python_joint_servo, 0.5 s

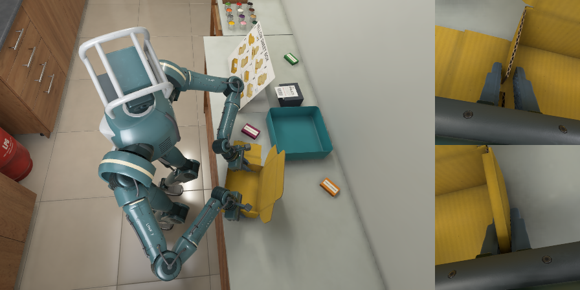R joints 60 49 -80 118 37 -77 70, 479 -176 23, 52 1 -85, 3 -100 1, 10. L joints 71 24 -98 114 26 -88 98, 469 45 33, 67 3 -74, 4 -100 0, 17. Torso joints 350. Base. Camera 366 -499 1142, -5 49 -87, 98 20 6
right.servo_j([1.051, 0.848, -1.398, 2.059, 0.649, -1.336, 1.230])
right.gripper.move(0.010)
left.servo_j([1.241, 0.418, -1.707, 1.988, 0.447, -1.542, 1.710])
left.gripper.move(0.017)
torso.move(0.350)
base.move(0.000, 0.000, 0.000)

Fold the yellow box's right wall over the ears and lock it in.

right.servo_j([1.034, 0.842, -1.414, 2.044, 0.613, -1.323, 1.243])
right.gripper.move(0.008)
left.servo_j([1.242, 0.414, -1.705, 1.980, 0.451, -1.539, 1.706])
torso.move(0.349)
